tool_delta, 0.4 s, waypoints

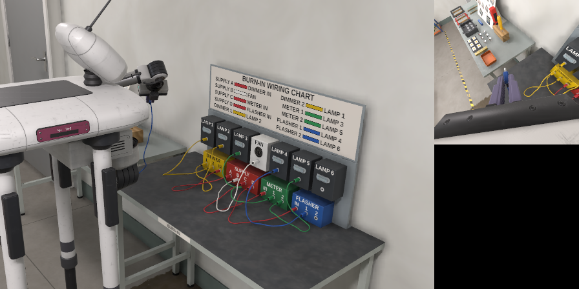R -254 536 1917, -22 68 70, 96 0 29, 10. Camera 922, 1 35 94, 100 -4 0

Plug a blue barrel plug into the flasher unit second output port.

R584514378457526531490
